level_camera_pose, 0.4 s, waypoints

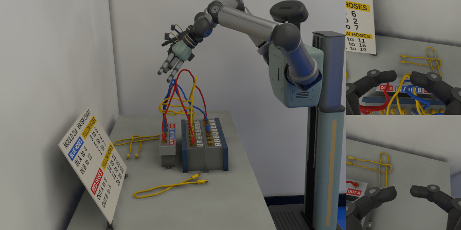R -35 325 2017, -71 70 0, -21 -21 96, 17, tips 0 -18 129, 23 103 129, 0 17 131, -23 101 131. L -56 324 1657, -71 70 8, 1 -11 99, 17, tips 0 18 129, 23 -103 129, 0 -17 131, -23 -102 129. Base. Camera 726, -2 30 95, 100 5 0
R491581754429570500479479596017t500500500i500500500m500500500r500500500 L486581664429570508501489599017t500500500i500500500m500500500r500500500 B500500500

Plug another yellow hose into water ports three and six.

R491581754429570500479479596018r500502498 L486581664429570508501489599018t500501501i500501500 B565502481
